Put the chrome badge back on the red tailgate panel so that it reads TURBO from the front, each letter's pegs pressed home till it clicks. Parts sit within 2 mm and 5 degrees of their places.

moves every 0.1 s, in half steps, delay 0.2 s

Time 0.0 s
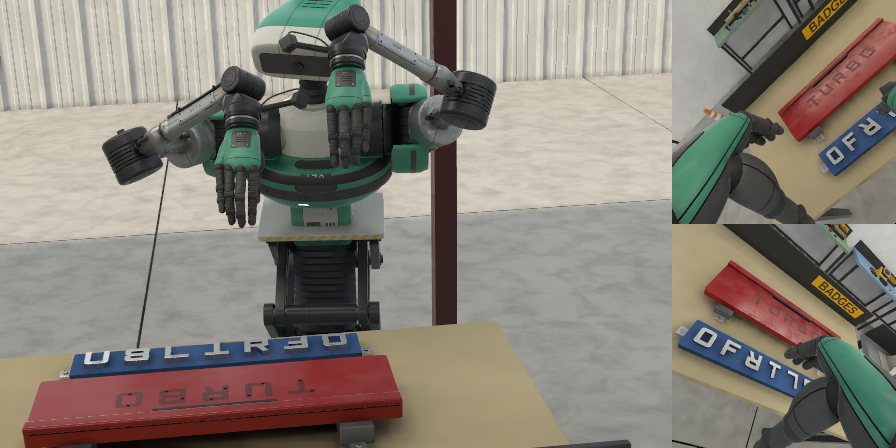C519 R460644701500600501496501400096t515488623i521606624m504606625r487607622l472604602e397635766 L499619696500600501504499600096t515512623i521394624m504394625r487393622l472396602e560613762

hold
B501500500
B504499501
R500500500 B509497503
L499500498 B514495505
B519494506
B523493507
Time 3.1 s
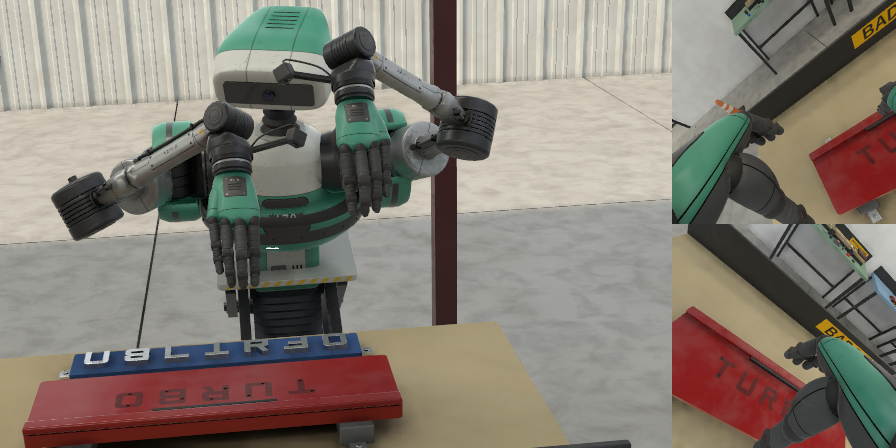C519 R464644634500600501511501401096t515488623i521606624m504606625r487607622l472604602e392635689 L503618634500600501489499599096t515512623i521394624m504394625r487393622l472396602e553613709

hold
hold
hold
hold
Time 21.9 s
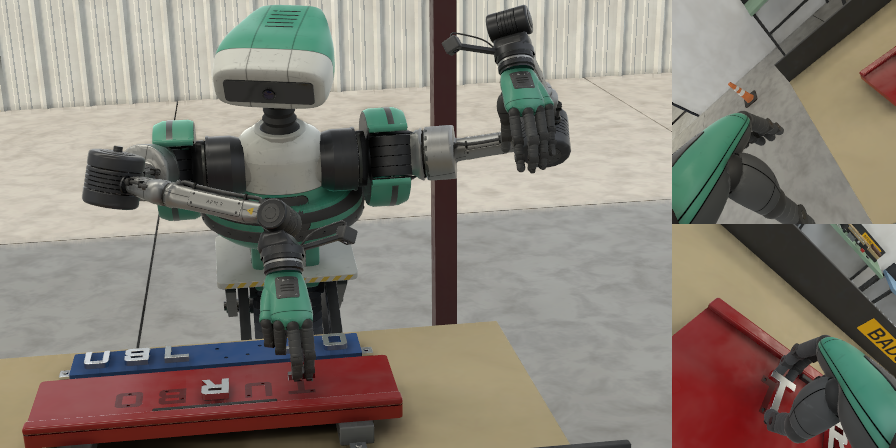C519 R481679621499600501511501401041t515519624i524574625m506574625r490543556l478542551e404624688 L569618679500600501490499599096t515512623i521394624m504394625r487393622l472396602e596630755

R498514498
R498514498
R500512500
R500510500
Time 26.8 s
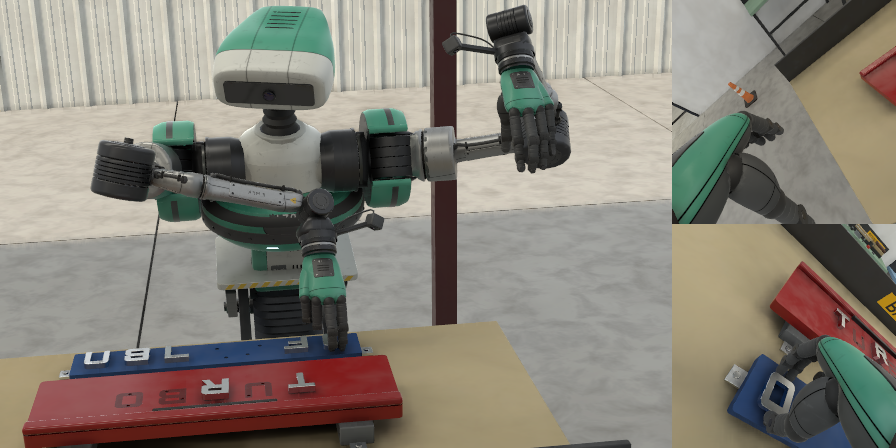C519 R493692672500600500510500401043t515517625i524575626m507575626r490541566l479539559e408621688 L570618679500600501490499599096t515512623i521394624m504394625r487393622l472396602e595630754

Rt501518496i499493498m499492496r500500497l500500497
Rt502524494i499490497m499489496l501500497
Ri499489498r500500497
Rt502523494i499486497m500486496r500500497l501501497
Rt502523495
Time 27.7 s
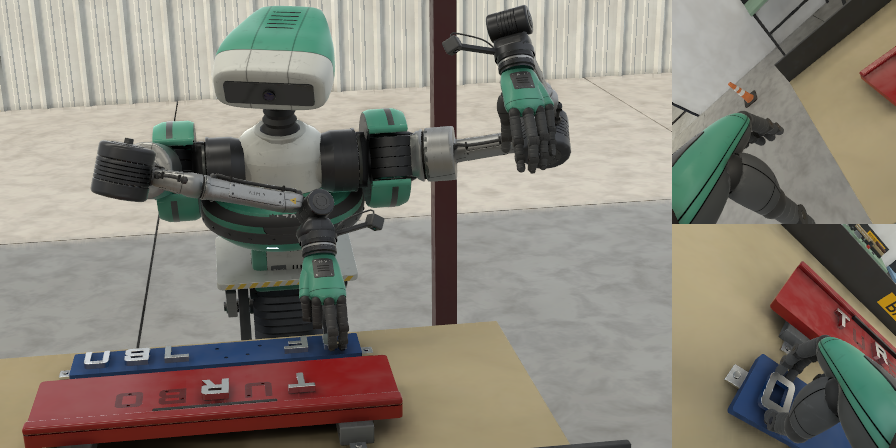C519 R493692672500600500510500401041t515519624i524574625m507574625r490540560l479539554e408621688 L569618679500600501490499599096t515512623i521394624m504394625r487393622l472396602e595630754

hold
hold
R500494502
R500488502r499501499l500501499
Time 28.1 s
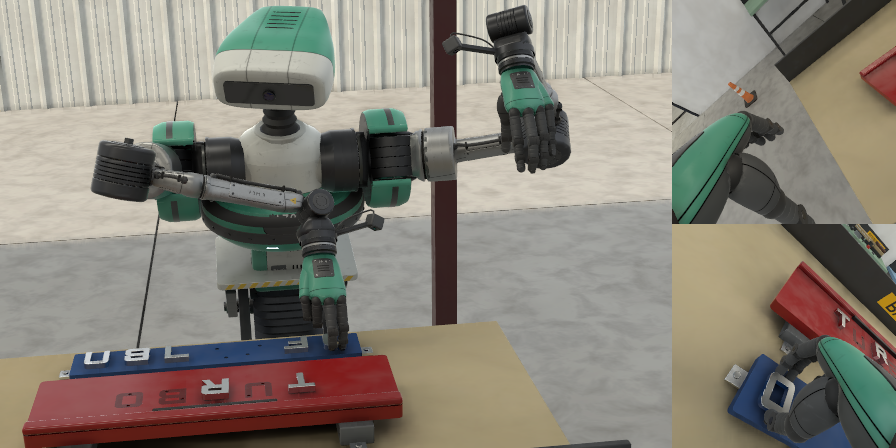C519 R493692672500600500510500401041t515519624i524574625m507574625r490541557l479540552e408621688 L569618679500600501490499599096t515512623i521394624m504394625r487393622l472396602e595630754

R498480502
R496474503e495484505
R491470495e489482508
R482468484e475482509
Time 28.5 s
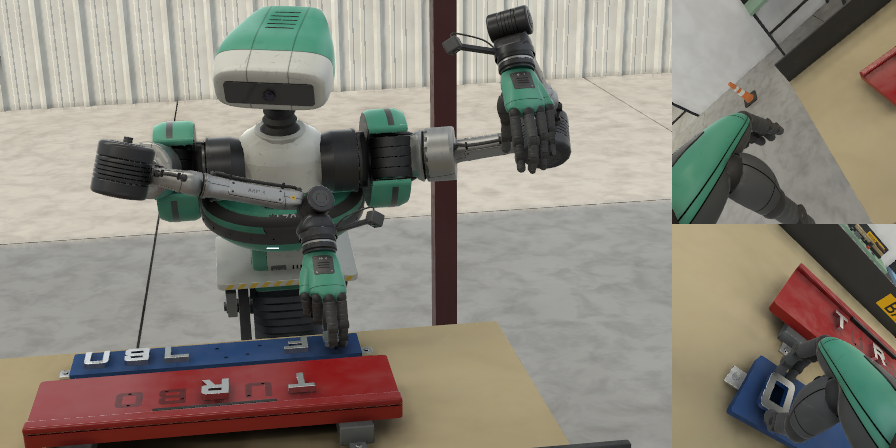C519 R493690672500600500511500401041t515518624i524574625m507574625r490542556l478541551e408619689 L570618679500600501490499599096t515512623i521394624m504394625r487393622l472396602e595630754

R459468467
R437470454
R422472442
R413476435
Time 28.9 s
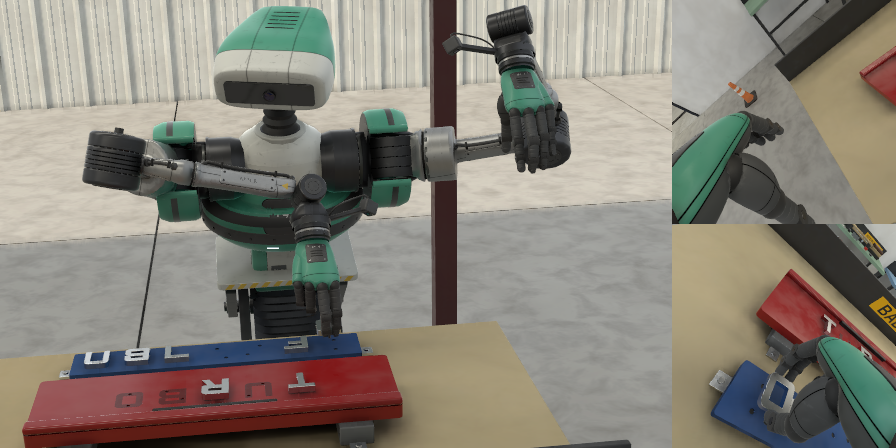C519 R488683668500600500510500401041t515518624i524574625m507573625r490542556l478541551e399617691 L570619679500600501490499599096t515512623i521394624m504394625r487393622l472396602e595630754

R408480432e415506532
R408484430e426504534
R408486430
R408488430
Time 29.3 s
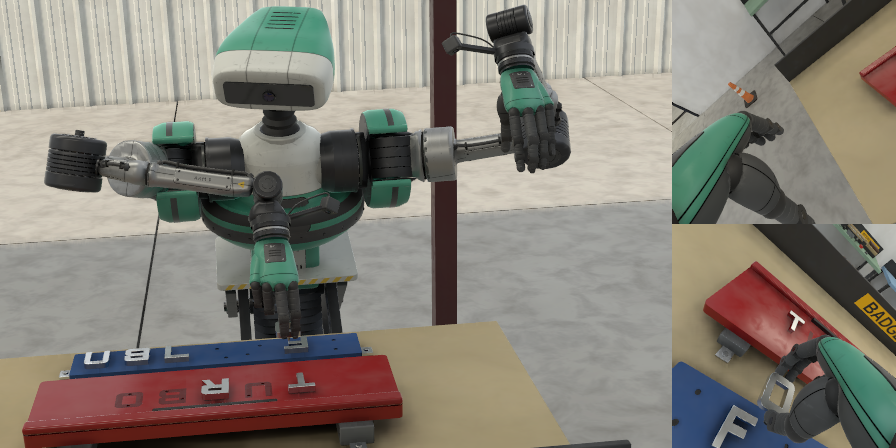C519 R470679655500600501511501401041t515518624i524574625m507573625r490542556l478541551e382618697 L569618679500600501490499599096t515512623i521394624m504394625r487393622l472396602e595630754

R408492432
R408494432
R408496430e461512527
R408496430
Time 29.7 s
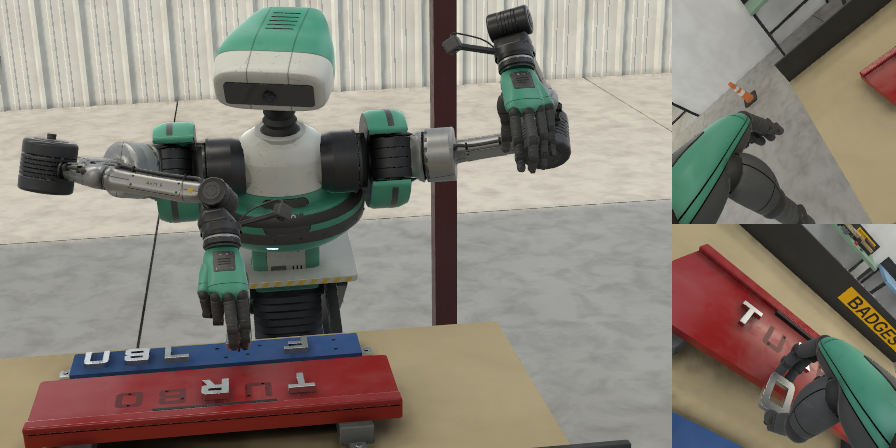C519 R451677640500600501511501401041t515518624i524574625m507573625r490542556l478541551e370623703 L569618679500600501490499599096t515512623i521394624m504394625r487393622l472396602e595630754

R408496430
R408502432
R415504435
R424508444
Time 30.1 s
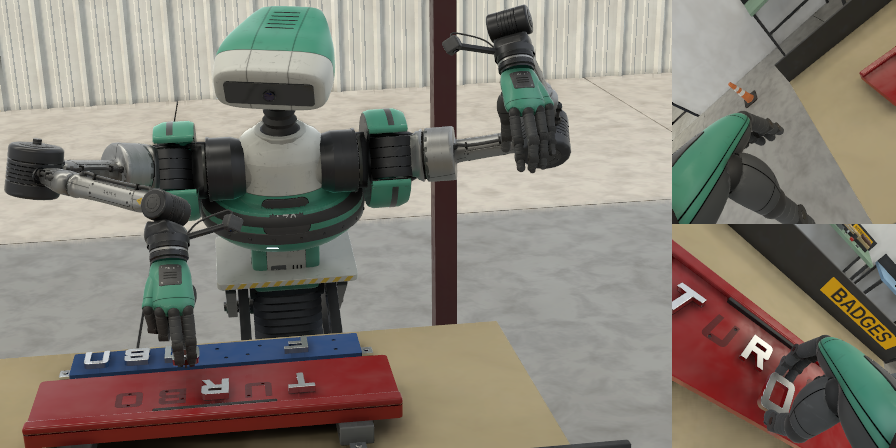C519 R435676628500600501511501401041t515518624i524574625m507573625r490542556l478541551e366625706 L569618679500600501490499599096t515512623i521394624m504394625r487393622l472396602e595630754

R444510457e496504503
R462514473
R484508486
hold
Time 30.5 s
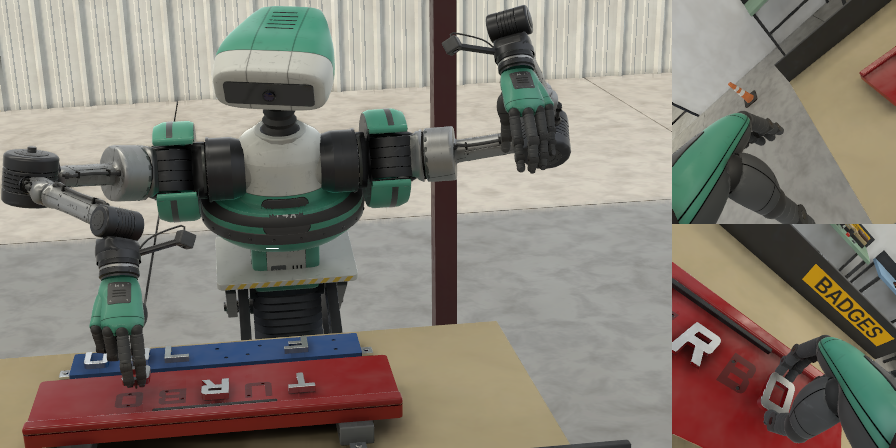C519 R419678615500600501511501401041t515518624i524574625m507573625r490542556l478541551e364627707 L569618679500600501490499599096t515512623i521394624m504394625r487393622l472396602e596630755

hold
hold
R500506500
R500514498500500498500
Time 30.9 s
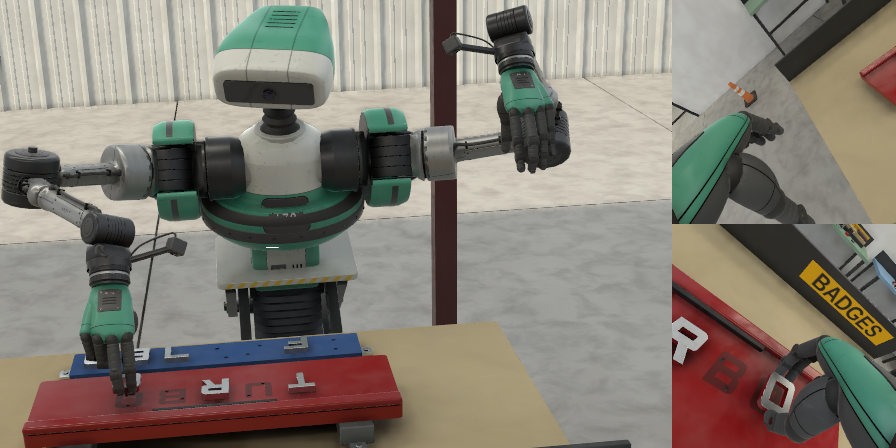C519 R417679614500600501511501401041t515518624i524574625m507573625r490542556l478541551e364628707 L570619679500600501490499599096t515512623i521394624m504394625r487393622l472396602e596630755

R500516498
R500514500
R502510500
R502508500
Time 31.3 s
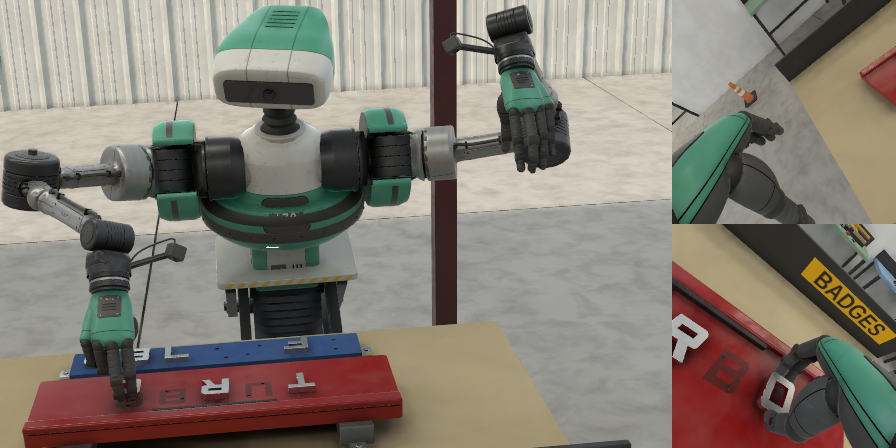C519 R417682614501600501511501401041t515518624i524574625m507573625r490542556l478541551e364629707 L569618679500600501490499599096t515512623i521394624m504394625r487393622l472396602e596630755

R500508500
R498508500
R498506502
R500502500
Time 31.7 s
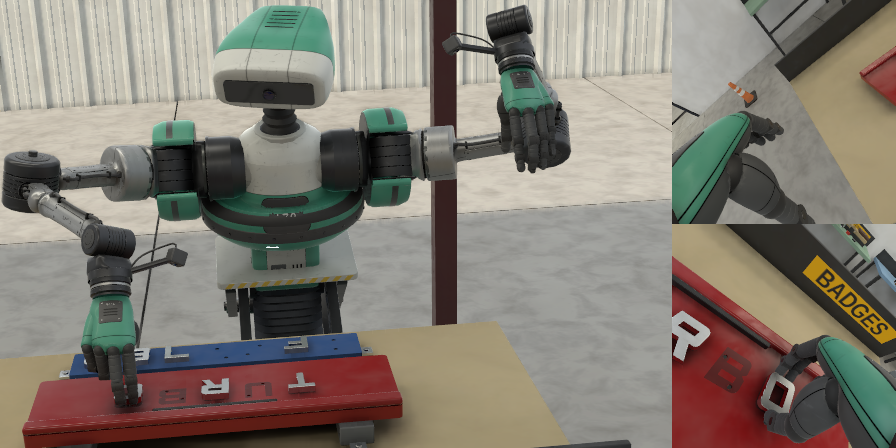C519 R418684614501600501511501401041t515518624i524574625m507573625r490542556l478541551e364630707 L569618679500600501490499599096t515512623i521394624m504394625r487393622l472396602e596630755

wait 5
R500502500
hold
hold
R500500500t502518496i499491498m499491497r500501500
Rt501506499i499497499m500497499
Rt500499500i500501500m500501500r500499500
